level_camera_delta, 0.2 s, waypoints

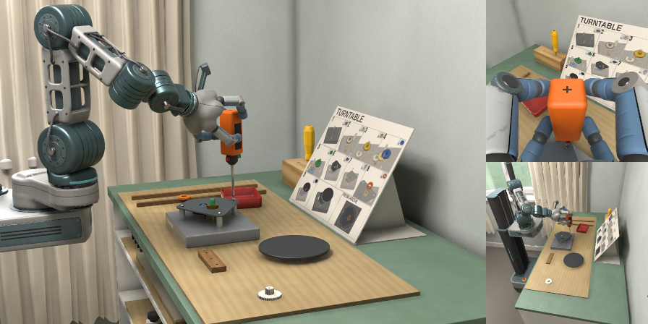R -39 309 1851, 56 41 72, 38 64 -66, 58, tips 0 -38 156, 39 0 157, 0 39 157, -37 0 156. Base. Camera 578, 0 21 98, 100 2 0

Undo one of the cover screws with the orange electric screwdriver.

R501512501499500503486t500519494i469501487m502469487r529501487 B500500500
